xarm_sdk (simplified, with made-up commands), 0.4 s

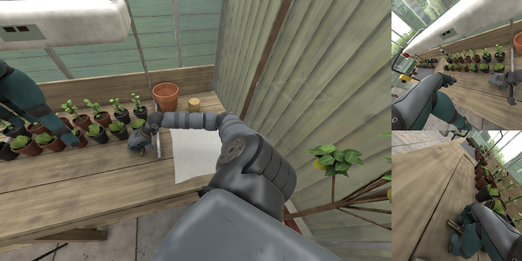R 476 -213 -3, 5 -6 -100, 80 59 1, 17, tips 17 24 107, 17 69 108, 6 43 75, -10 40 66, -22 39 59. L 377 -67 369, 0 0 -100, -100 0 0, 96, tips 15 12 123, 21 -106 124, 4 -106 125, -13 -107 122, -28 -104 102. Camera 94 -68 531, 33 -55 -77, -85 -52 0
right.set_servo_cartesian([475.5, -213.2, -3.3, 179.6, 4.3, 126.4])
right.set_gripper_position(153)
right.move_thumb(16.6, 23.9, 107.1)
right.move_index(17.0, 68.7, 107.9)
right.move_middle(5.9, 43.5, 74.6)
right.move_ring(-10.2, 40.0, 66.2)
right.move_little(-21.8, 39.2, 59.5)
left.set_servo_cartesian([376.7, -67.3, 368.8, 179.8, 0.1, -89.9])
left.set_gripper_position(850)
left.move_thumb(15.0, 12.0, 123.1)
left.move_index(21.1, -105.6, 124.2)
left.move_middle(4.0, -106.2, 125.3)
left.move_ring(-12.6, -106.9, 121.5)
left.move_little(-28.2, -104.3, 102.2)

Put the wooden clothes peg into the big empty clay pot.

right.set_servo_cartesian([474.8, -214.1, -5.1, 179.9, 4.2, 126.4])
right.set_gripper_position(87)
right.move_thumb(17.8, 29.0, 106.2)
right.move_index(18.0, 64.3, 108.1)
right.move_middle(5.9, 43.5, 74.7)
right.move_ring(-10.2, 40.0, 66.7)
right.move_little(-21.3, 38.4, 59.4)
left.set_servo_cartesian([376.8, -67.3, 369.0, 179.8, 0.1, -89.9])
